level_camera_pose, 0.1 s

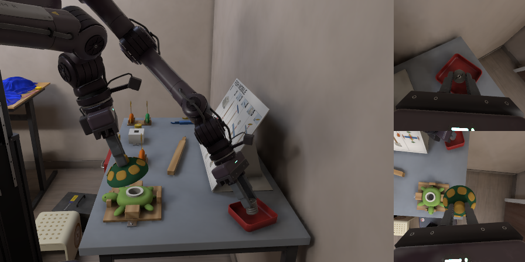R -158 310 621, 31 95 2, 26 -6 -96, 25. L 151 471 712, 52 80 -31, -50 0 -87, 30. Base. Camera 524, 1 36 93, 100 -3 0
R460578405531595502526494404025 L538618428552580469450500413030 B500500500

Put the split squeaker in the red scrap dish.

R460578405531595502526494404000 L538620428552580470450500413050
